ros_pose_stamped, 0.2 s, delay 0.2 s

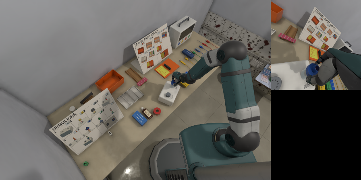R 567 86 946, 0 0 -100, 99 14 0, 27, tips 17 16 125, 14 71 126, 6 44 70. Base. Camera -32 446 1904, 50 -4 -87, -8 -100 1
pose: {position: {x: 0.5671, y: 0.0864, z: 0.9462}, orientation: {x: -0.657, y: -0.754, z: 0.000, w: 0.001}}
gripper: {position: 0.0269}
thumb: {thumb_x: 0.0172, thumb_y: 0.0157, thumb_z: 0.1249}
index: {index_x: 0.0143, index_y: 0.0707, index_z: 0.1255}
middle: {middle_x: 0.0062, middle_y: 0.0445, middle_z: 0.0699}
base: {forward: 0.0000, left: 0.0000, turn_left: 0.000}

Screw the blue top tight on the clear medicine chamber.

pose: {position: {x: 0.5671, y: 0.0865, z: 0.9463}, orientation: {x: -0.658, y: -0.753, z: 0.001, w: 0.001}}
gripper: {position: 0.0288}
thumb: {thumb_x: 0.0008, thumb_y: 0.0157, thumb_z: 0.1244}
index: {index_x: 0.0295, index_y: 0.0714, index_z: 0.1254}
middle: {middle_x: 0.0061, middle_y: 0.0445, middle_z: 0.0700}
